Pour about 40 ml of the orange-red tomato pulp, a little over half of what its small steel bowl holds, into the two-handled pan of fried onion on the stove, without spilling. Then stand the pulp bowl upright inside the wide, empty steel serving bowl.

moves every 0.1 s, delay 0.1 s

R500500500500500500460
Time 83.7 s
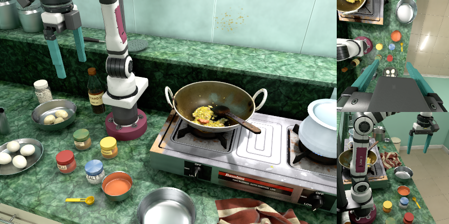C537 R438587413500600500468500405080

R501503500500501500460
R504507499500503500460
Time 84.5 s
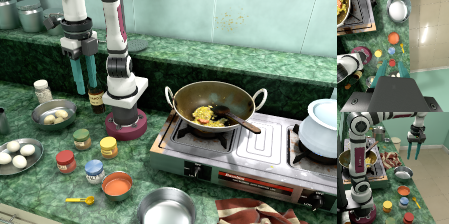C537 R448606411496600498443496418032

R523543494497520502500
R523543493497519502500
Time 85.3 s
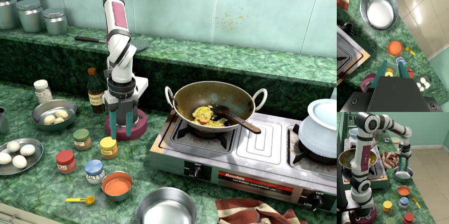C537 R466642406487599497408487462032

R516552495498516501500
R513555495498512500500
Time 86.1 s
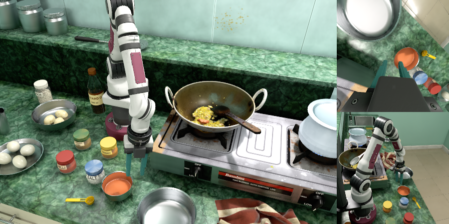C537 R471676403486599497403485480032

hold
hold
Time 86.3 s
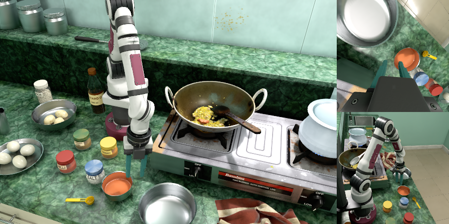C537 R471676403486599497403486480032

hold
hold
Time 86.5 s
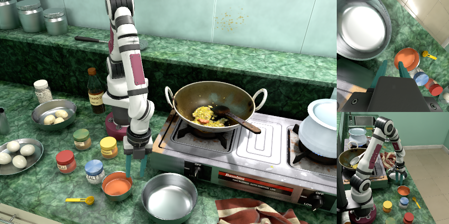C537 R471676403486599497403486480032

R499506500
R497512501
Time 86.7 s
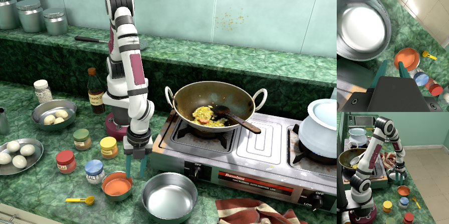C537 R471677403486599497403486480032

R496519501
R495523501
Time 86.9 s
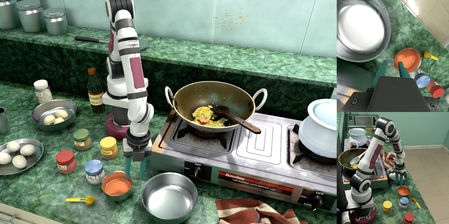C537 R470679403486599497403486480032

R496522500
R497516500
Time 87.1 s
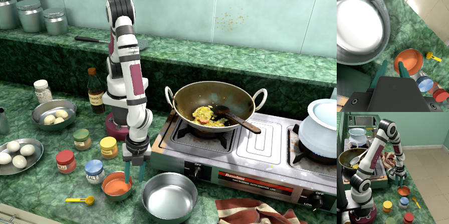C537 R469685403486599497403486480032

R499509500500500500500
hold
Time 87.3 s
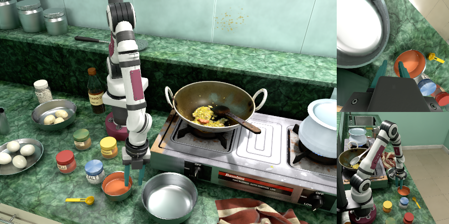C537 R469688403486599497403486480032

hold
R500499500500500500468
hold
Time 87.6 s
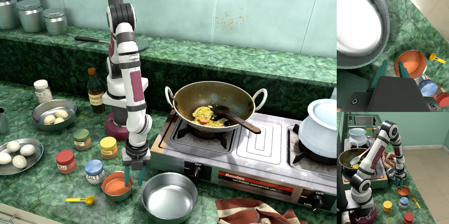C537 R469688403486599497403486480032

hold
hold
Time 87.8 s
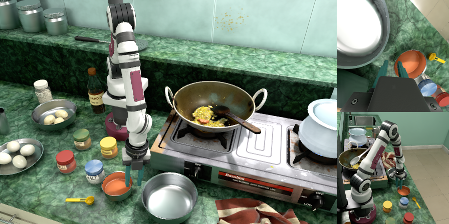C537 R469688403486599497403486480012

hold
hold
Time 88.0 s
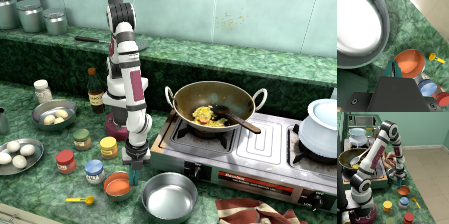C537 R469687403486599497403485480004

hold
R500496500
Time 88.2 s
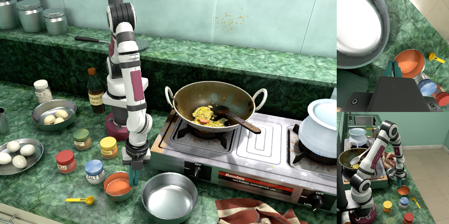C537 R469687403485599497403485480004

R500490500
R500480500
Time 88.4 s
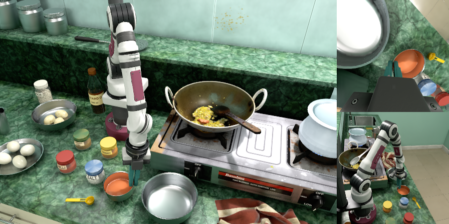C537 R469686403486599497403486480004

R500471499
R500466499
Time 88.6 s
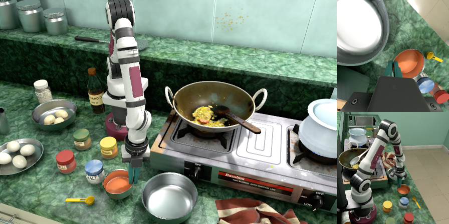C537 R469682403486599497403486480004

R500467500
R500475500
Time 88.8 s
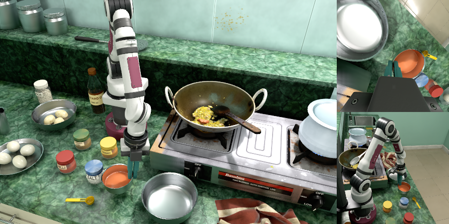C537 R469674403486599497403486480004

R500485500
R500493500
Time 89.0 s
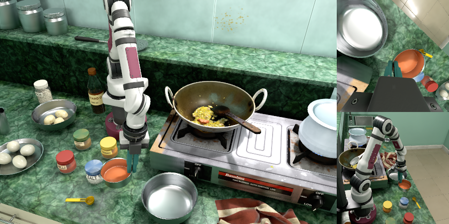C537 R469670403486599497403486480004

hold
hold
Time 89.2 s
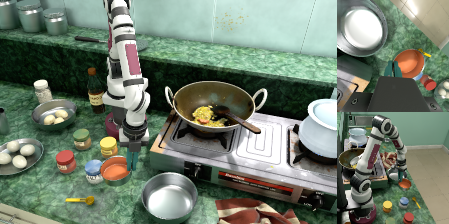C537 R469669403486599497403486480004

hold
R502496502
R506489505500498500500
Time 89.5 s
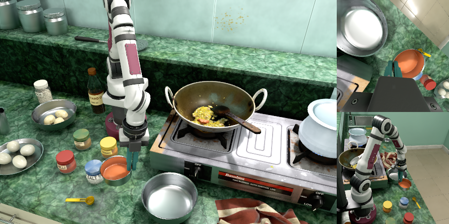C537 R469669403486599497403486480004

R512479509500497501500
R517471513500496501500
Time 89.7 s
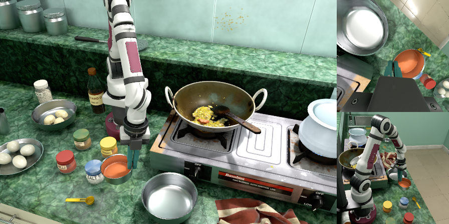C537 R470666405486599497403486478004

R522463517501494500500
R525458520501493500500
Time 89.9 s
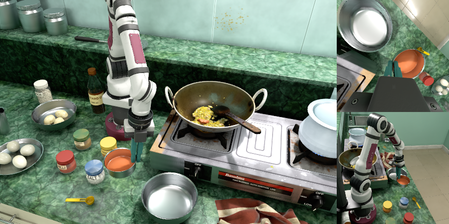C537 R474659408485599496404485476004

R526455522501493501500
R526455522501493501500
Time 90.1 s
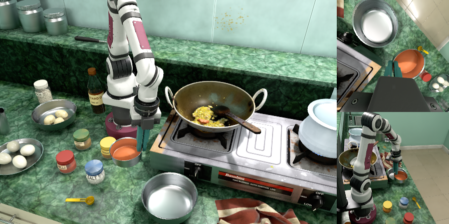C537 R478652411485599496405485472004

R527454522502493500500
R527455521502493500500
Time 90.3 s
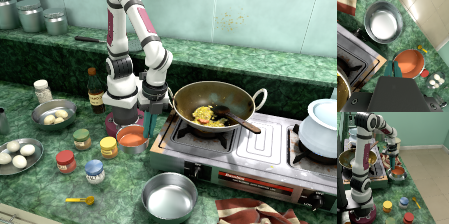C537 R485641417484599495407484466004

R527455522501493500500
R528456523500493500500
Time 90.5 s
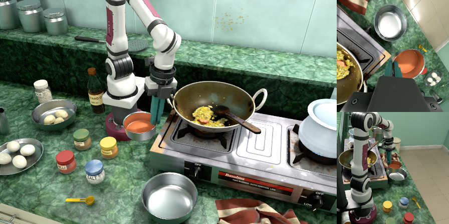C537 R490631421485599495409484461004

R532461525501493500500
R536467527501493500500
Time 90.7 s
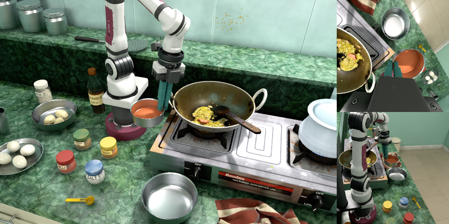C537 R496622426485599493411483457004

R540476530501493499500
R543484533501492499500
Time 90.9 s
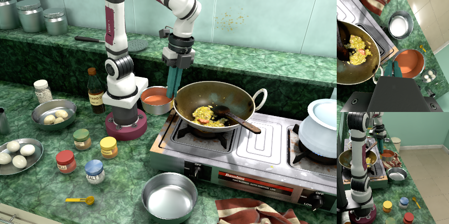C537 R504616432485599493414483453004

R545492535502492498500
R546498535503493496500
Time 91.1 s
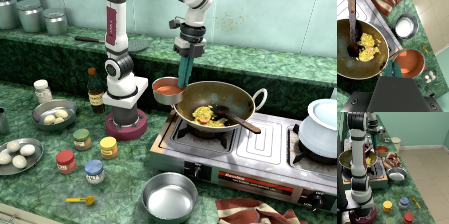C537 R513613439485599492416484448004

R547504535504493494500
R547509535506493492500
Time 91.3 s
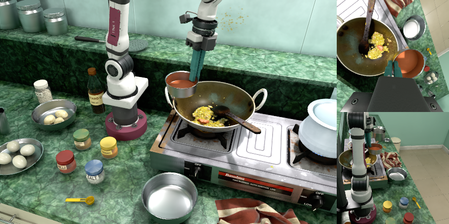C537 R522613446488599494419487443004

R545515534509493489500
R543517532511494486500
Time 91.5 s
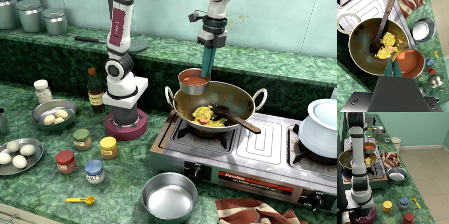C537 R529615451492600496421491440004

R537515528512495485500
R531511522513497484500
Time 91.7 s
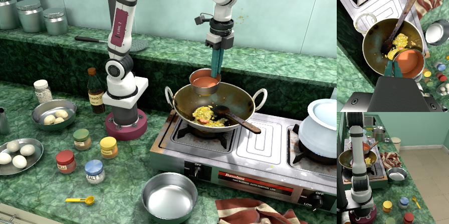C537 R540619460504600506424507435004

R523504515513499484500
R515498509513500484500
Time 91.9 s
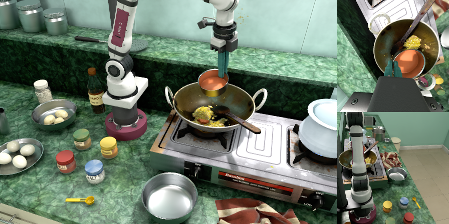C537 R546621464514598515427521435004

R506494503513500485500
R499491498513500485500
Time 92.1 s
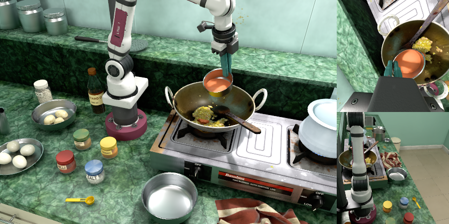C537 R548620466525594524430535438004

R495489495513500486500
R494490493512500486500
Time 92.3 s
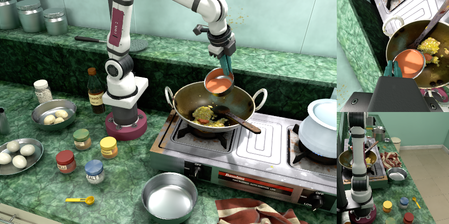C537 R548618465535588533435548442004

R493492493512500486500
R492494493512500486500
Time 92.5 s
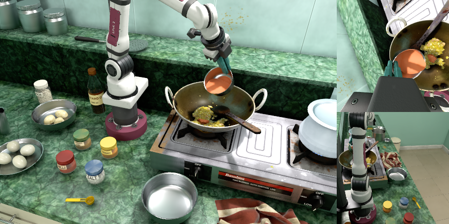C537 R546616463544580541440560447004

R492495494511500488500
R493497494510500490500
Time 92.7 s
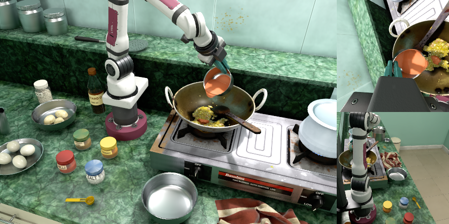C537 R545615462552571548447570453004

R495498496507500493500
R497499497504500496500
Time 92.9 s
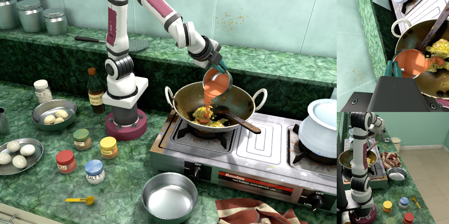C537 R543614461556564552452577458004

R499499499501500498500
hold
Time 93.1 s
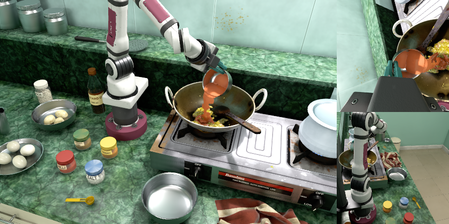C537 R543614460558562553454579459004

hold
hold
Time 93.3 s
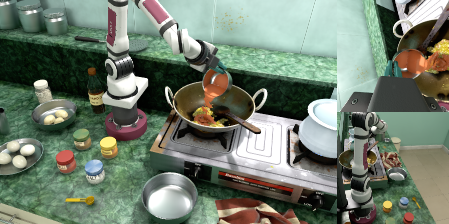C537 R543614460558561553454579459004

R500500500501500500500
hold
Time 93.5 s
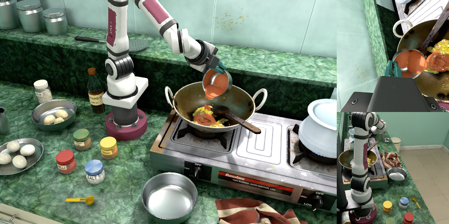C537 R543614460558562553454579459004

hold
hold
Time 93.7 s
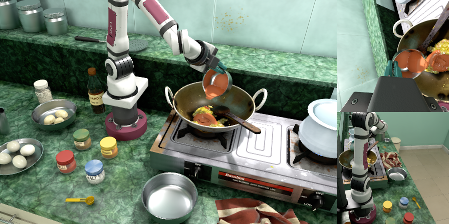C537 R543614460558561554454579460004

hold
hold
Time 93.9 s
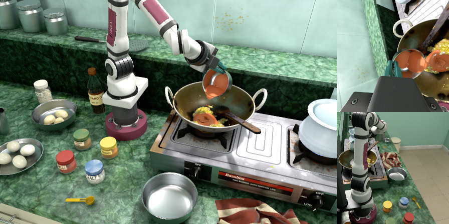C537 R543614460558561554454579460004

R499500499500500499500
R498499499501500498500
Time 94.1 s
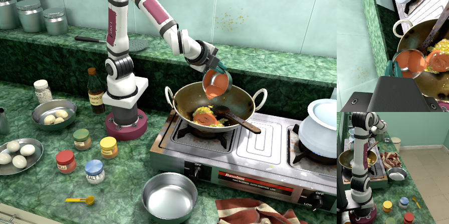C537 R543614460558561554454579460004

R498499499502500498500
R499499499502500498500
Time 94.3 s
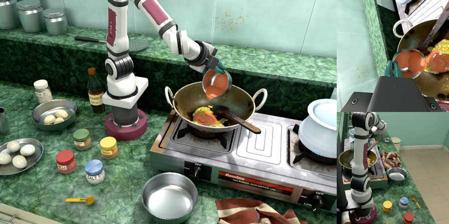C537 R542614460559559554456580461004

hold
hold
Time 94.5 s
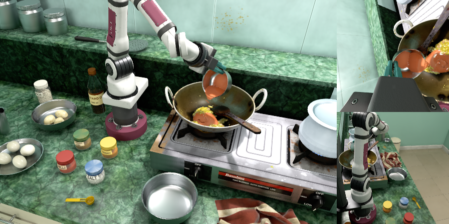C537 R542614460560558555457582462004

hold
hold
